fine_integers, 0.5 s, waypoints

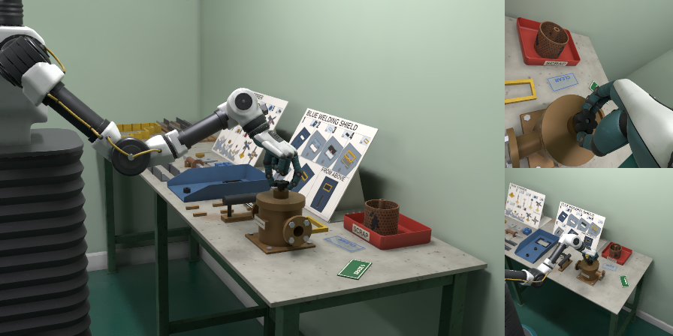R 606 -395 161, 1 0 -100, 71 -70 1, 34, tips 13 23 124, 24 72 125, 7 73 126, -10 42 56, -22 41 51. Base. Camera -55 -1767 577, 38 89 -24, 92 -39 2
60614,-39523,16138,28943,12083,53,3420,1276,2308,12395,2406,7164,12547,658,7291,12584,-1015,4185,5613,-2177,4134,5086,0,0,0

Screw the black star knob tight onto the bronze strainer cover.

60807,-39062,20138,28874,12241,-59,5695,1470,1133,12414,2402,8254,12556,561,8248,12519,-1013,4080,6213,-2176,3933,5585,-12,-22,-4
